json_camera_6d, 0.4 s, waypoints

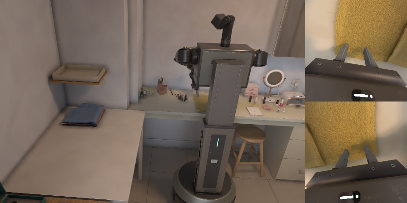R 640 -60 2393, -27 86 43, 4 -44 90, 47. L 441 -70 2401, 22 88 42, -4 44 -90, 47. Base. Camera 1062, 3 -89 -46
{"right": {"position": [0.640, -0.060, 2.393], "rotation": [-0.961, -0.266, -0.082, 0.044, -0.436, 0.899], "gripper": 0.047}, "left": {"position": [0.441, -0.070, 2.401], "rotation": [0.975, -0.177, -0.133, -0.043, 0.438, -0.898], "gripper": 0.047}, "base": [0.000, 0.000, 0.000]}

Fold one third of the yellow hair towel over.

{"right": {"position": [0.643, -0.077, 2.445], "rotation": [-0.961, -0.265, -0.075, 0.042, -0.410, 0.911], "gripper": 0.047}, "left": {"position": [0.444, -0.083, 2.445], "rotation": [0.975, -0.180, -0.127, -0.043, 0.409, -0.912], "gripper": 0.047}, "base": [0.000, 0.000, 0.000]}
